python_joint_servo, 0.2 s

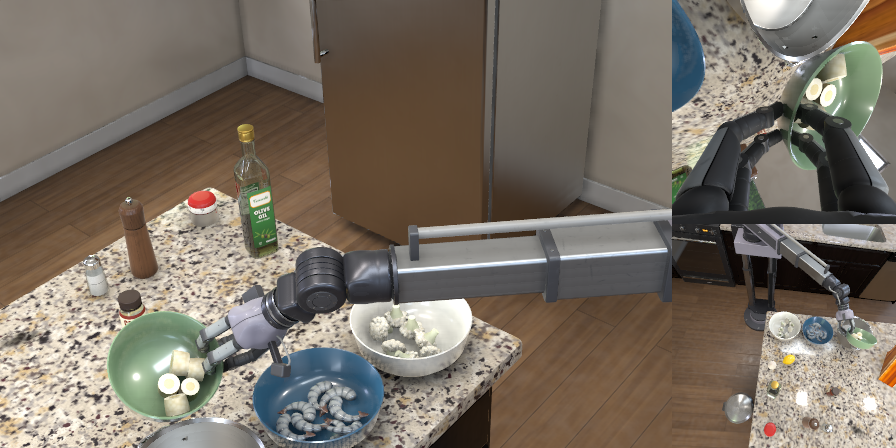R joints -44 138 185 -14 -45 -24, 780 654 191, 63 37 -68, 7 85 53, 0, tips 19 -5 145, 18 8 146, -18 7 146, -18 -9 146. Torso joints 943. Camera -119 1272 1177, 58 -58 -58, -74 -67 -6
arm.servo_j([-0.774, 0.138, 0.185, -0.252, -0.779, -0.424])
arm.gripper.move(0.000)
arm.move_thumb(0.019, -0.005, 0.145)
arm.move_index(0.018, 0.008, 0.146)
arm.move_middle(-0.018, 0.007, 0.146)
arm.move_ring(-0.018, -0.009, 0.146)
torso.move(0.943)

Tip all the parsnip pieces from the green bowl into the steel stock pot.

arm.servo_j([-0.812, 0.139, 0.185, -0.418, -0.778, -0.413])
arm.move_thumb(0.018, 0.020, 0.130)
arm.move_index(0.018, -0.032, 0.115)
arm.move_middle(-0.018, -0.031, 0.116)
arm.move_ring(-0.018, 0.032, 0.115)
